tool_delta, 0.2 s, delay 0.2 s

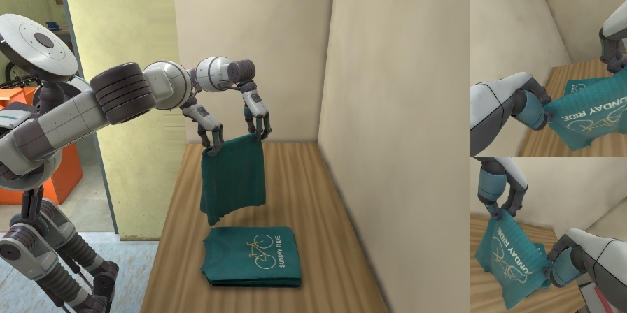R -99 597 1144, 0 100 -1, 79 0 -61, 2, tips 24 51 150, 29 75 154, 6 71 153. L 71 596 1254, -1 100 0, -61 0 79, 3, tips 23 -50 151, 31 -74 155, 5 -71 154. Base. Camera 994, -1 48 88, 100 1 0

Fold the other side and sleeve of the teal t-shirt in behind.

R477519496500500487498t501520491i500481493m500494497 L517498496500500487497t502476490i498521492m501508496 B500500500
